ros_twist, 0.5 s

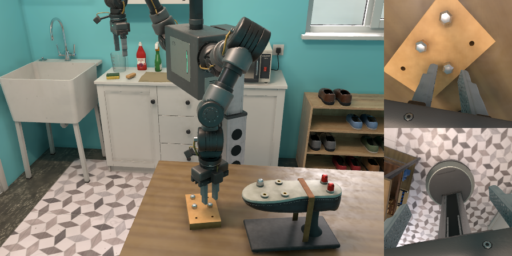R 382 -64 398, 0 0 -100, 0 -100 0, 110. L 321 630 58, 0 0 -100, -99 -17 0, 30. Camera 765 1437 726, -39 -82 -42, -90 44 -1

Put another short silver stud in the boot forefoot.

right_twist: {linear: {x: 0.000, y: 0.000, z: 0.000}, angular: {x: 0.00, y: 0.00, z: 0.00}}
right_gripper: {position: 0.110}
left_twist: {linear: {x: -0.001, y: 0.001, z: -0.036}, angular: {x: 0.00, y: 0.00, z: 0.00}}
left_gripper: {position: 0.030}
